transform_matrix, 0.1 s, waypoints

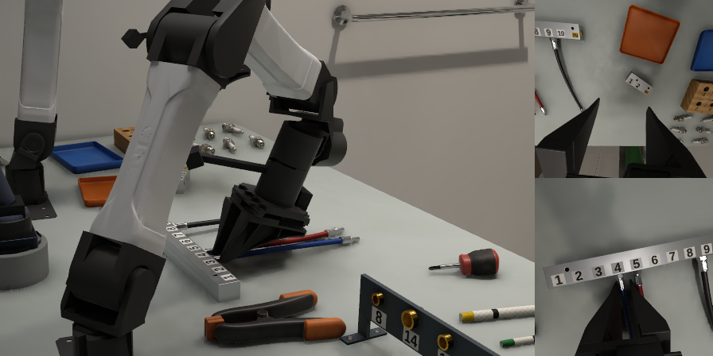R 270 -69 824, -35 10 -93, -9 99 14, 19. L 311 242 955, 0 2 -100, 4 100 2, 75. Camera -97 -1124 1278, 36 88 -30, 93 -37 2
right matrix: -0.931 -0.092 -0.352 0.270 -0.135 0.986 0.100 -0.069 0.338 0.140 -0.931 0.824; gripper: 0.019
left matrix: -0.999 0.037 -0.002 0.311 0.037 0.999 0.016 0.242 0.003 0.016 -1.000 0.955; gripper: 0.075

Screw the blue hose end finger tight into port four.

right matrix: -0.912 -0.085 -0.402 0.267 -0.305 0.795 0.524 -0.074 0.275 0.601 -0.750 0.819; gripper: 0.017
left matrix: -0.999 0.036 -0.002 0.312 0.036 0.999 0.015 0.242 0.002 0.015 -1.000 0.955
